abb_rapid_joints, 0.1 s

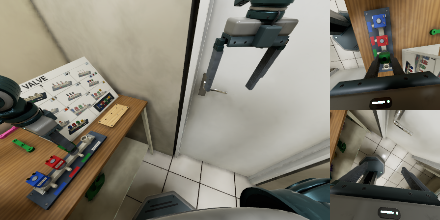R joints -12 137 40 125 -42 79 -121, 391 -267 315, 0 0 -100, -12 -99 0, 128. L joints 107 71 -99 137 -81 91 36, 406 341 98, 0 0 -100, 50 87 0, 37. Torso joints 636. Base. Camera 133 -14 512, 69 -12 -72, -18 -98 0
T_ROB_R: MoveAbsJ [-12.2,136.7,39.8,124.8,-41.8,79.1,-121.0], vmax, fine, tool0;
T_ROB_R: g_MoveTo 128.0;
T_ROB_L: MoveAbsJ [107.5,70.9,-99.1,137.0,-81.1,90.9,36.0], vmax, fine, tool0;
T_ROB_L: g_MoveTo 37.2;
Set_torso [635.7];
Set_base [0.0,0.0,0.0];

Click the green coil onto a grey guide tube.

T_ROB_L: MoveAbsJ [105.2,71.2,-100.4,137.5,-84.2,89.0,36.0], vmax, fine, tool0;
T_ROB_L: g_MoveTo 0.0;
